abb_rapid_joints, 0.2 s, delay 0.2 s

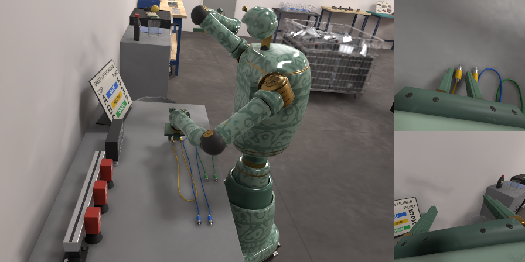R joints 129 3 75 141 5 -136 105, 286 -584 460, 83 -53 -16, -49 -84 24, 110. L joints 64 28 -86 101 -128 58 -30, 423 -22 23, 6 -57 -82, -100 -9 -1, 30. Torso joints 335. Base. Camera 514 1323 813, -13 -87 -48, -99 9 10
T_ROB_R: MoveAbsJ [128.9,2.9,75.4,141.0,5.3,-135.7,105.5], vmax, fine, tool0;
T_ROB_R: g_MoveTo 110.0;
T_ROB_L: MoveAbsJ [63.7,28.2,-85.9,101.1,-128.3,58.1,-30.5], vmax, fine, tool0;
T_ROB_L: g_MoveTo 29.6;
Set_torso [335.4];
Set_base [0.0,0.0,0.0];

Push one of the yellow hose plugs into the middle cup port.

T_ROB_L: MoveAbsJ [63.1,27.6,-86.1,100.2,-128.7,57.4,-30.5], vmax, fine, tool0;
Set_base [0.1,-0.2,0.0];
